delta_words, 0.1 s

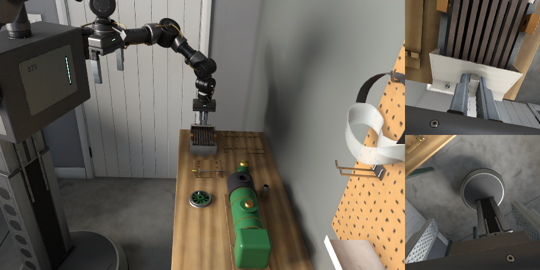R -267 381 938, 0 100 0, -33 0 -94, 110. L 49 796 1375, 0 100 -2, -100 0 -3, 12. Base. Camera 875, 3 53 84, 100 -6 0

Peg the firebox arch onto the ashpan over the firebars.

R left 1 L down 2 near 1 open 19 B500500500
